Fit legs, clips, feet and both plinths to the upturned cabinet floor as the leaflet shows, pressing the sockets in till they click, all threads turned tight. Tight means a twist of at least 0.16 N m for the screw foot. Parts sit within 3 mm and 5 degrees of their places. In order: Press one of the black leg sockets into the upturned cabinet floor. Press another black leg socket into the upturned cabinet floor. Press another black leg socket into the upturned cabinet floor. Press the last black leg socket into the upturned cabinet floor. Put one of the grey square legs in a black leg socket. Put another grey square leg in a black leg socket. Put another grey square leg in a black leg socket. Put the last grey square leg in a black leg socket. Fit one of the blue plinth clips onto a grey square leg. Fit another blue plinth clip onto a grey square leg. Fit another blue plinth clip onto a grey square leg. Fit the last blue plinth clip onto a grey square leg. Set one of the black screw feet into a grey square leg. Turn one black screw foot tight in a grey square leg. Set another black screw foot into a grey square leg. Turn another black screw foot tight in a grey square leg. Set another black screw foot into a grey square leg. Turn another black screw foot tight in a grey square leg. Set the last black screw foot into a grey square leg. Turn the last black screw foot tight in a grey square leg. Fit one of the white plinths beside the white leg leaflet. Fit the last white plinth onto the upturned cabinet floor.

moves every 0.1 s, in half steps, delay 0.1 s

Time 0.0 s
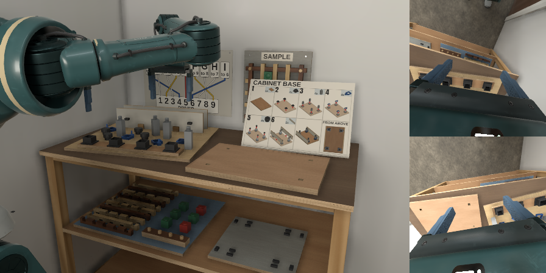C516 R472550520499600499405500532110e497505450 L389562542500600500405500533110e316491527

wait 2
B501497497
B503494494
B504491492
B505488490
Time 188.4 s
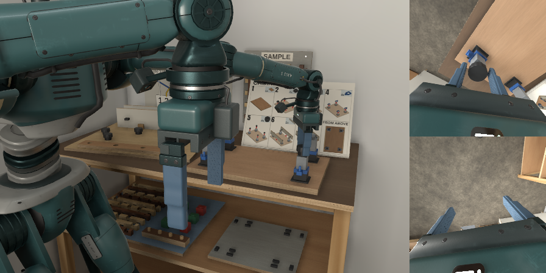C516 R497550350499600501536500593110e426505328 L574588506500600500499500600049e507516475

L500500500500594500500
L500500500500612500500
L500500500500612500500
L500500500500612500500
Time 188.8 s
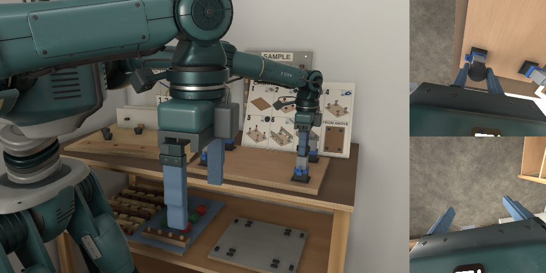C516 R497550350499600501536500593110e426505328 L574588506500600500550500587038e507516475

L500500500500612500500e501490502
L500500500500612500500
L500500500500614500500
L500500500500614500500
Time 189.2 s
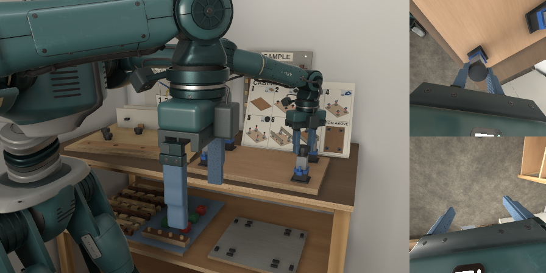C516 R497550350499600501536500593110e426505328 L574588506500600500598500522038e508514475

L500500500500614500500
L500500500500614500500
L500500500500614500500e501488504
L500500500500612500500
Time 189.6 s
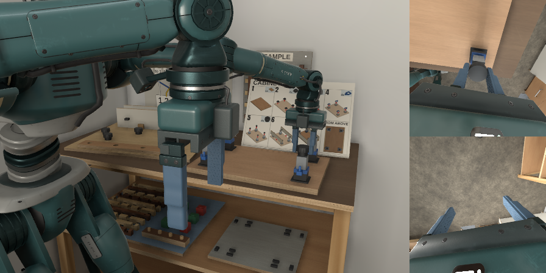C516 R497551350499600501536500593110e426505328 L574588506500600500582500442038e508514475

L500500500500612500500
L500500500500614500500
L500500500500614500500
L500500500500614500500
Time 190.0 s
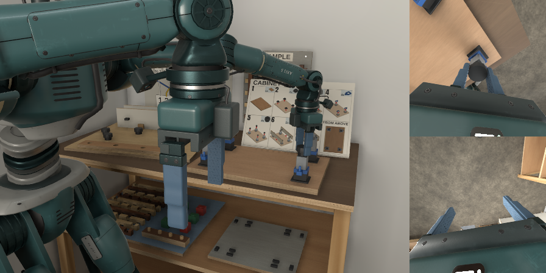C516 R497550350499600500536500593110e426506328 L574588506500600500513500401038e508511476

L500500500498614501500
L500500500500612500500
L500500500500612500500
L500500500501614502500
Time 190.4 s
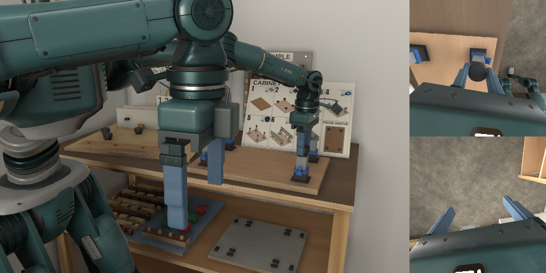C516 R497550350499600501536500593110e426506328 L574588506500600500435500424038e508510477

L500500500501614502500
L500500500500614500500
L500500500500612500500
L500500500500612500500e503482510
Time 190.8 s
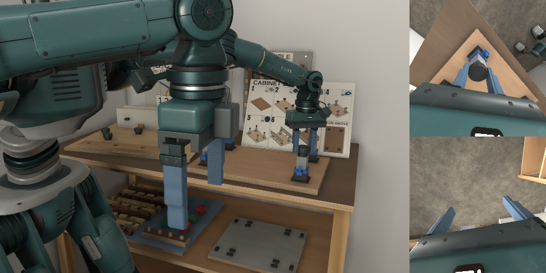C516 R497550350499600501536500593110e426506328 L574588505500600500400500497038e508508478

L500500500500598500510
L501500502500524500500
L498502501501442502500
L500502500500400500500
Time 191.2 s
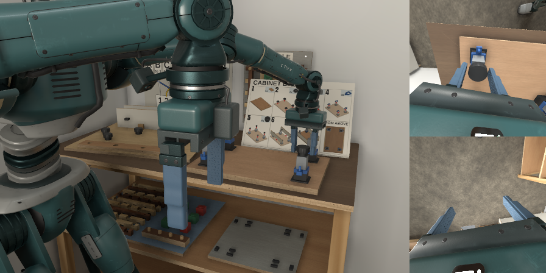C516 R497551350499600501536500593110e426505328 L574588506501600500414501551048e509506480

L500500497500392500500
L500498500500392500500
L500500500500394500500
L500502500499392498500
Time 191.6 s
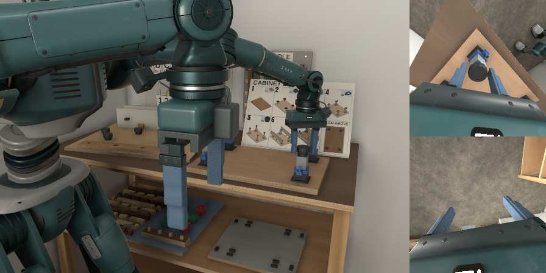C516 R497550350499600501536500593110e426505328 L574588506500600500402500478048e508508478

L500500500500392500500
L498500501500392500500
L500500500502394499500
L500500500502394499500
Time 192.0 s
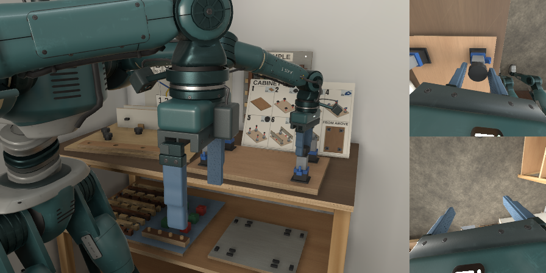C516 R497550350499600501536500593110e426505328 L574588506500600500447500415048e508510477

L502500499500392500500
L500500500500392500500
L500500500500394500500
L500500500500394500500
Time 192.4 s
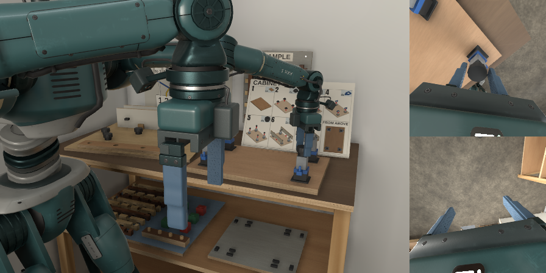C516 R497550350499600501536500593110e426505328 L574588506500600500523500403048e508513476

L500500500500392500500
L500500500500392500500
L500500500502392499500e499498498
L500502500502392499500
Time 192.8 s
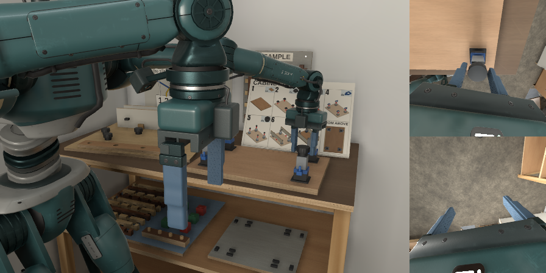C516 R497550350499600501536500593110e426505328 L574588506500600500585500448048e508514476

L500500500500394500500
L500500500500394500500
L500500500500392500500
L500500500500392500500
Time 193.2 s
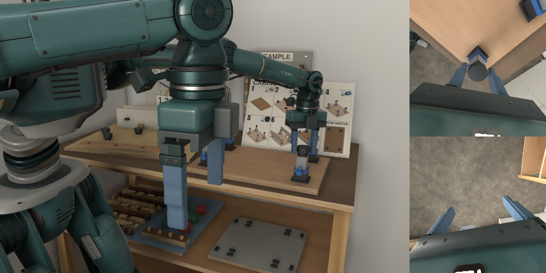C516 R497550350499600501536500593110e426505328 L574588506500600500597500523048e508515475

L500500500500392500500
L500500500500394500500
L500500500500400500500
L500500500500436500500
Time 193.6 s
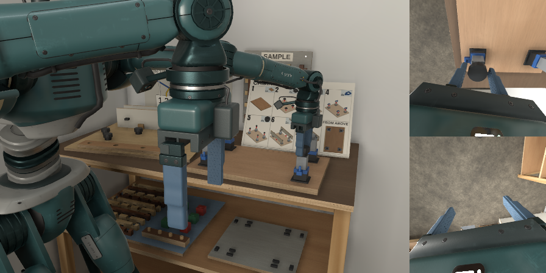C516 R497550350499600501536500593110e426505328 L574588506500600500551500586048e507516475

hold
L500500500
hold
L500500500500508500482
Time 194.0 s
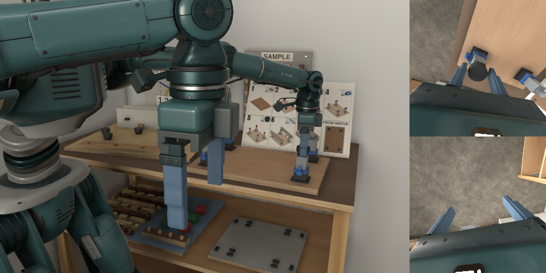C516 R497550350499600501536500593110e426505328 L574588506500600500525500597048e507517475

L500500500500546500500
L500500500500588500500
L500500500500610500500
L500500500500614500500
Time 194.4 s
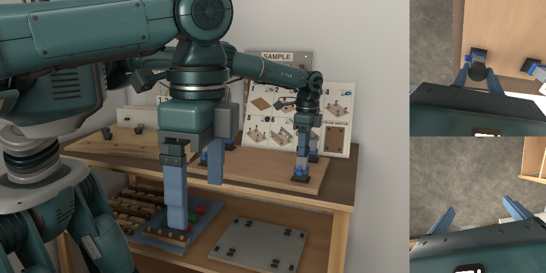C516 R497550350499600501536500593110e426505328 L574588506500600500555500583039e507516475

L500500500500612500500e501488502
L500500500500614500500
L500500500500614500500
L500500500500614500500
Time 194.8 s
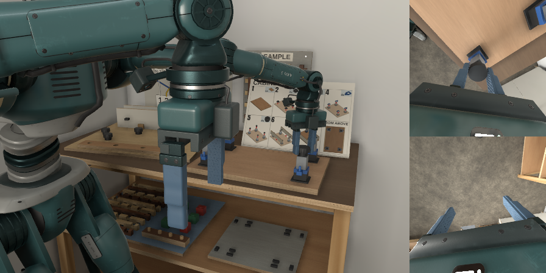C516 R497550350499600501536500593110e426505328 L574588506500600500599500515039e508515475

L500500500500614500500
L500500500500614500500
L500500500500614500500
L500500500500614500500
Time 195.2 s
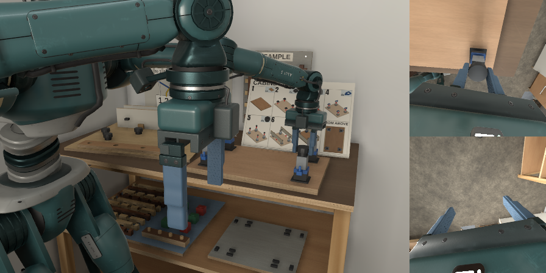C516 R497551350499600501536500593110e426505328 L574588506500600500578500437039e508514475

L500500500500612500500e502486506
L500500500500610500500
L500500500501598502500
L500500500501584502500
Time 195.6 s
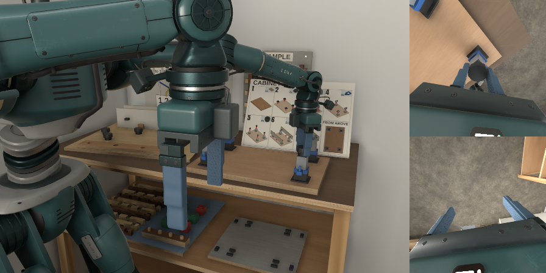C516 R497551350499600500536500593110e426505328 L574588506501600500506500400039e508511476

L500500500500578500500
L501500502498576501500
L501500502498576501500
L500500500500576500500
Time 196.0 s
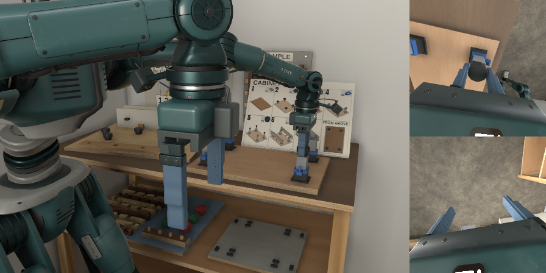C516 R497550350499600501536500593110e426505328 L574588506500600500449500414039e508510477

L500500500502574499500
L500500500500576500500
L500500500500576500500
L500500500500572500500
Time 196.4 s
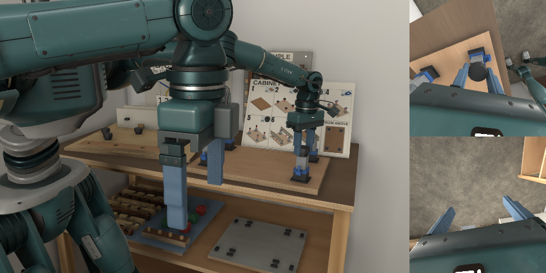C516 R497550350499600501536500593110e426505328 L574588506500600500412500453039e508509478

L500500500500478500500
hold
hold
hold
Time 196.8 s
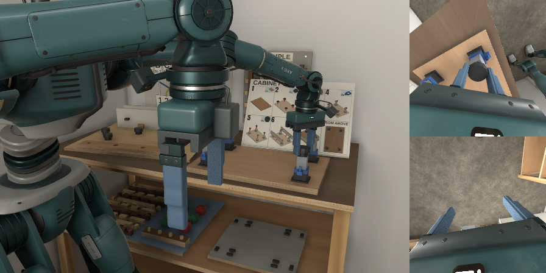C516 R497550350499600501536500593110e426505328 L574588506500600500410500457039e508509478

hold
L500500500500500500513
L500498500
hold
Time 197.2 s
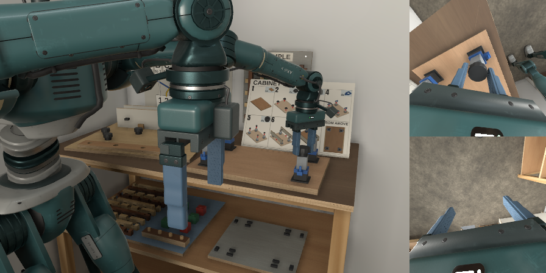C516 R497550350499600501536500593110e426505328 L574588506500600500410500457048e508509478

hold
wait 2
L500476500
L500448500500498500504
L494420505500490500500
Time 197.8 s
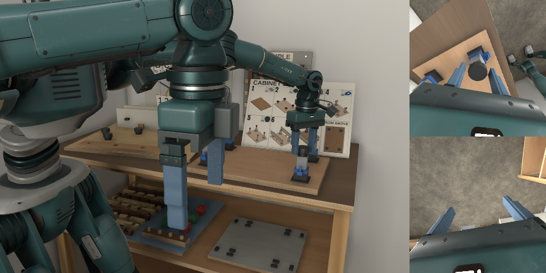C516 R497551350499600501536500593110e426505328 L574587506500600500410500457052e508508477

L481412514500478500500
L458430531500458500500
L437462546500442500500
L427488556500434500500
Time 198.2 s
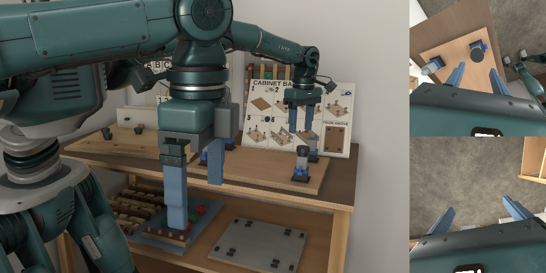C516 R497550350499600501536500593110e426505328 L569570509501600500418500442056e505498474

L425502557501434502500
L421512558500440503500
L419518559500448500500
L412524566500468500500e499484508
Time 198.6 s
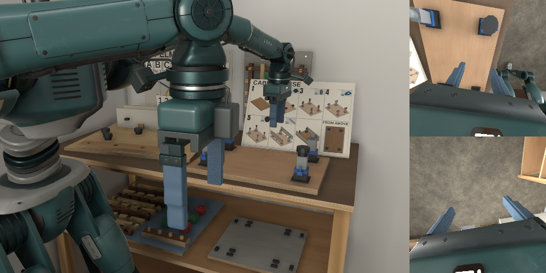C516 R497551350499600501536500593110e426505328 L553570521500600500454500411056e502493470

L406526571
L406530571
L414532562
L435530547
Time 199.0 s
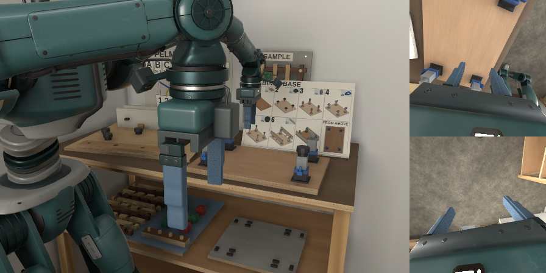C516 R497550350499600501536500593110e426505328 L534575536501600499467500406056e503490474

L458526531501500502500
L481518514
hold
L500500500
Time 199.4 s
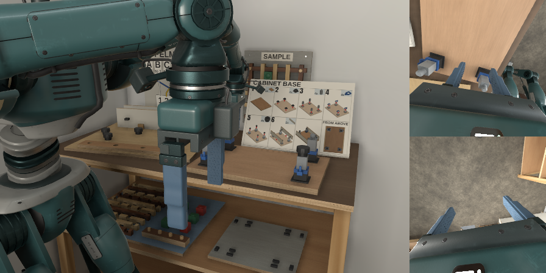C516 R497550350499600501536500593110e426505328 L524581543500600500467500406056e505491479

hold
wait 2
B496499500
B485498500
B470495500
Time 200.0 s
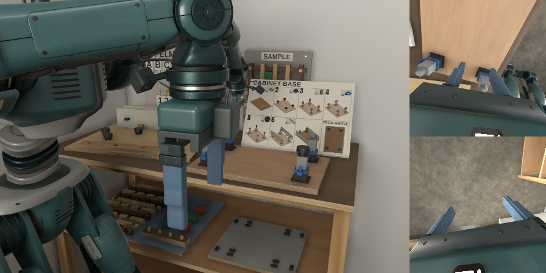C516 R497551350499600501536500593110e426505328 L523581543500600500467500406056e504491479

B456493500
B447491501
B444491501
B446491501
